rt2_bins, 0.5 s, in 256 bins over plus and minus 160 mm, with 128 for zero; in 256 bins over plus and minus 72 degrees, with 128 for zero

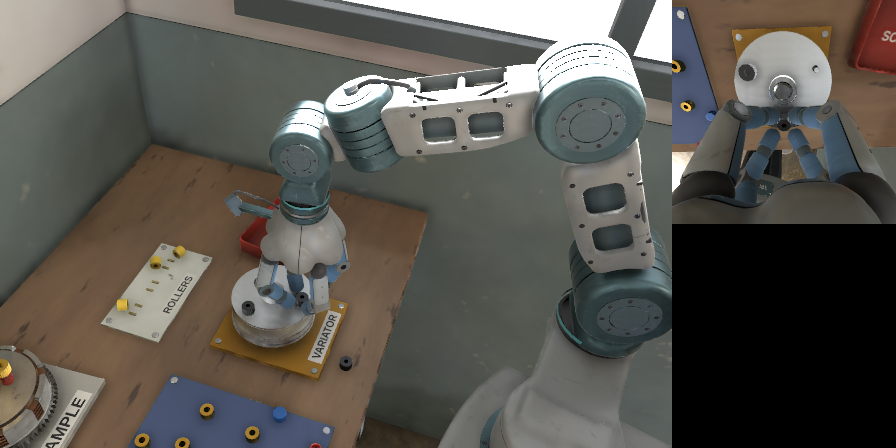R 429 -26 92, 0 0 -100, -56 -83 0, 23, tips 0 -21 157, 21 0 157, 0 21 157, -21 0 157. Camera 130 449 764, 34 -64 -69, -86 -52 5

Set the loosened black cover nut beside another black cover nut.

0 127 128 127 128 128 106 218 128 128 128 128 128 128 128 128 128 128 128 128
